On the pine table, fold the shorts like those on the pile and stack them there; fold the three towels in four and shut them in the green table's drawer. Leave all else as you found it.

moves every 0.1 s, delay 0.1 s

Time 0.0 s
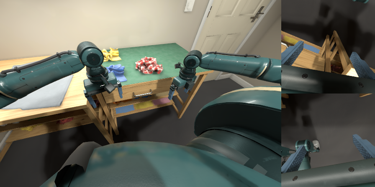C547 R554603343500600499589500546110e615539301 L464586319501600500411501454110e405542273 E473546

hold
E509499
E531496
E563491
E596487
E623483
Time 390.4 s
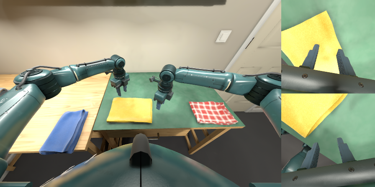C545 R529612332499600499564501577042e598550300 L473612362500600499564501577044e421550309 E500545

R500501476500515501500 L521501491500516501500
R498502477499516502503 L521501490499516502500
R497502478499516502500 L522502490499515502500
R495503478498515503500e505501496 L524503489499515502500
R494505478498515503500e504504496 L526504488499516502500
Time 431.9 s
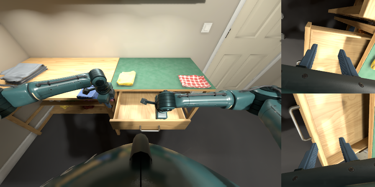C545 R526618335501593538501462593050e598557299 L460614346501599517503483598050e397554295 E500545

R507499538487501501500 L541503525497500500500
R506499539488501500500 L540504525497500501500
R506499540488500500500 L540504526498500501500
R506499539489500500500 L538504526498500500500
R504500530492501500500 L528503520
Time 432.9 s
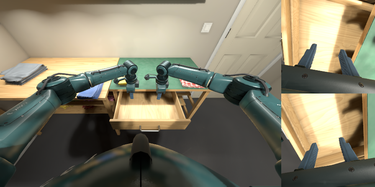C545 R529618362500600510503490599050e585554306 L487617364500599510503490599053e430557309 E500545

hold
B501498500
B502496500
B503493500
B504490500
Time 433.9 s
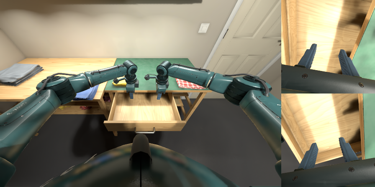C545 R530618361500599510503490599050e585554306 L487617364500599510503490599053e430557310 E500545

B510474500
B510472500
B510470500
B511468500
B512467501
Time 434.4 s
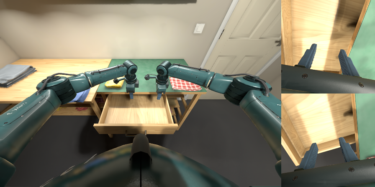C545 R530618362500599510503490599050e585554306 L487617364500599510503490599053e430557310 E500545

B512465501
B512464500
B513463500
B514462501
B514462501
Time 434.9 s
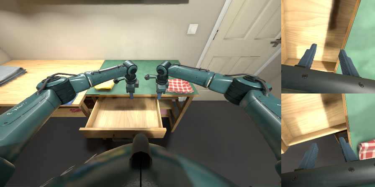C545 R530618361500599510503490599050e585554306 L487617364500599510503490599053e430557309 E500545

B513462500
L500500500 B513462500
B513461501
B513462501
B513463500
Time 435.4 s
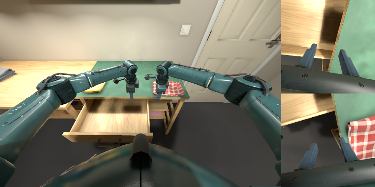C545 R530618361500599510503490599050e585554306 L487617364500599510503490599053e430557309 E500545

B513464500
B513465500
B512466501
B511468501
B510470500
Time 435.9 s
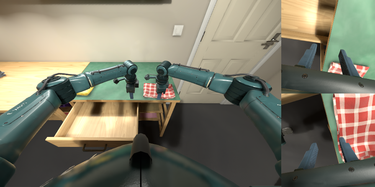C545 R530618361500599510503490599050e585554306 L487617364500599510503490599053e430557309 E500545

B510471500
B510473500
B509476500
B507479500
B506481501
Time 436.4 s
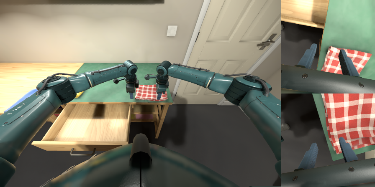C545 R530618361500599510503490599050e585554306 L487617364500599510503490599053e430557309 E500545

B506484501
B505487500
B504489500
B503492500
B501495500
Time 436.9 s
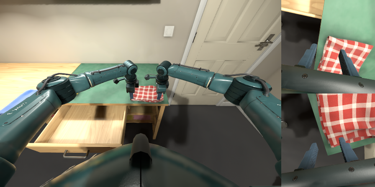C545 R530618361500599510503490599050e585554306 L487617364500599510503490599053e430557309 E500545

hold
hold
hold
hold
hold
R500503501 L501503501
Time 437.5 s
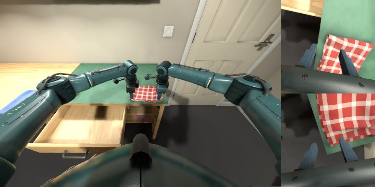C545 R530618361500599510503490599050e585554306 L487617364500599510503490599053e430557309 E500545

R501506501 L501506502500500500497
R502510502499500500500 L502510503499500500500
R502513503 L503513503
R502515503 L503514503499501500500
R502514503499500500497 L502514504
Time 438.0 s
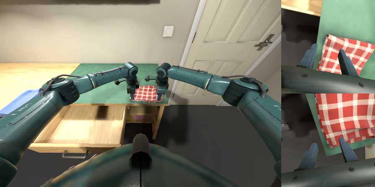C545 R530623362500600509503491600050e584557306 L488622365500600509503491600050e433559309 E500545

R502514502 L503514504
R502514503 L503514504499500500497
R502513503500501500500 L503513504
R502513502499501500500 L503512504
R501510502 L502510503500500500500
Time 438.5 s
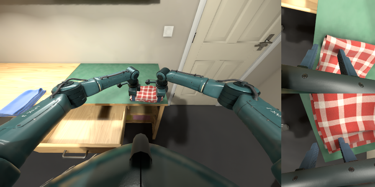C545 R531631364500600508504492600047e581561306 L490629367500600508504492600047e439563309 E500545

R500506502 L501507502499500500500
hold
hold
hold
hold
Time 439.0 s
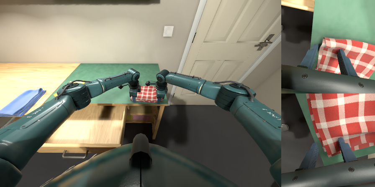C545 R532633365500600507504493600047e580561306 L490632368500600507504493600047e441563309 E500545

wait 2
R500501500 L500501500
R500503500 L500503500
R500504500 L500504500
R500503500 L499504500
R500503500 L499504500
R500503500 L500504500
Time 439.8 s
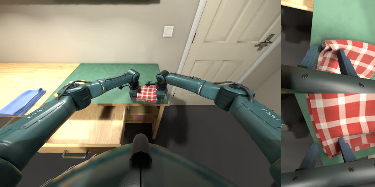C545 R532634365500600507504493600047e580562306 L490633368500600507504493600047e442564309 E500545

R500503500 L500505500
R500503500
hold
hold
R500503501499500500493 L499504501500500500493
L500504501501500500500
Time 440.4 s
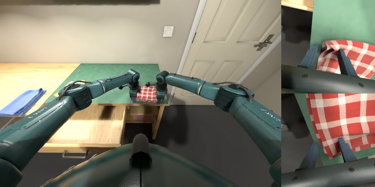C545 R532635365500600507504493600046e580562306 L490633369501600507504493600047e442564309 E500545

R500504502500500500492 L500504502502500500488
L499504502
R500503500500500500490 L499504502501500501490
R500504501501500500490 L499504503502500501490
R501504502501500500493 L499504502502500500492
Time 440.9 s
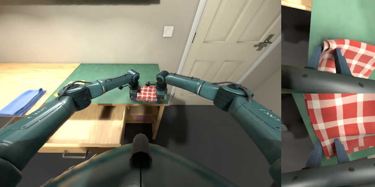C545 R532634366500600509504491600025e580562306 L491633369500600509505491599026e442564309 E500545

R501504502502500500500 L499504503502499500500
R502504504503500500490 L499505503503499500490
R502504504504500499490 L498505503504500500500
R503505502504500499495 L498505501504500500493
R503504501504500499500 L498505502504500500493
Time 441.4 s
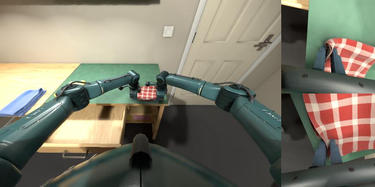C545 R531634367500599515504485599008e582562305 L491633371501599516504484599010e438565309 E500545

R502504501503500499500 L498506501503500501500
L498505501
hold
hold
hold
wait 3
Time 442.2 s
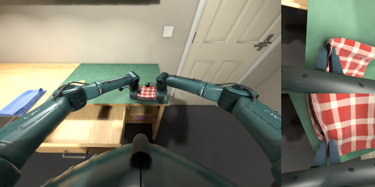C545 R531634367500598518504482598008e583562305 L491633371501598520504480598007e437565309 E500545

hold
hold
L498504501
hold
L499505501
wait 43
R503501501 L498501501
R503498501 L498498501
R502493502501501500500 L499494502
R502488502 L499489502500500500490
R501486502 L499487502
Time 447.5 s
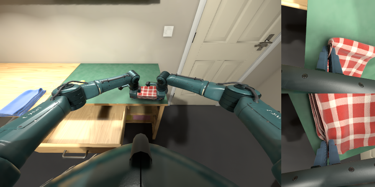C545 R532631367500598519504481598006e584561305 L490630371501598519504481598004e436563309 E500545

R500487502500500499495 L499487503
R501487503 L500486503
R501487503501500500500 L500486503500499500500
R501487503 L500486503501499499500
R500486504501500500500 L500487503
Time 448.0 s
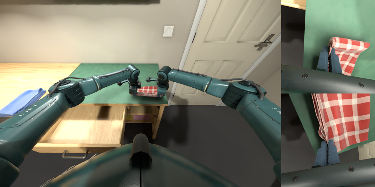C545 R532623369501598520504480598004e585558305 L490622372501598520503480598004e436560309 E500545

R500486504501500499500 L500488504501500500500
R501487504501500499500 L500487504
R501488505501500500500 L500487504501500500500
R501488505501500500500 L500488504501500500500
R500491504 L500491503
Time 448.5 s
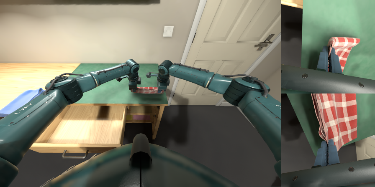C545 R532616371501598522504478597004e585555306 L491615374502598522504478598004e436557310 E500545

R500495502 L500494502
R500498501501500500500
L500499501501500500500
L500500500
hold
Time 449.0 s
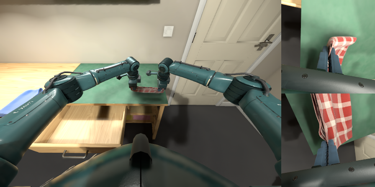C545 R532615372501597523504477597004e585554306 L491613375502597522504478597004e435556310 E500545

hold
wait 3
R500493500 L500494500
R500486500501500500500 L500486500501500501500
R501478500503500500500 L500478500503500501500
R501473500503500499500e506485500 L501474499503500500500e494486502
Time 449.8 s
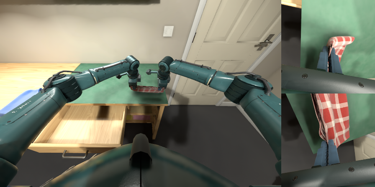C545 R532610372501597524504476597004e586552306 L491609375501597524504476597004e434554311 E500545

R501472499503500499500e505483500 L501472498503500500500e491484501
R501472499504500500500 L502472497504500500500
R503473496504500500500 L504473494504500500500
R504475493504500500500 L505475490504500500500
R506480486504500500500 L507481484504500500500
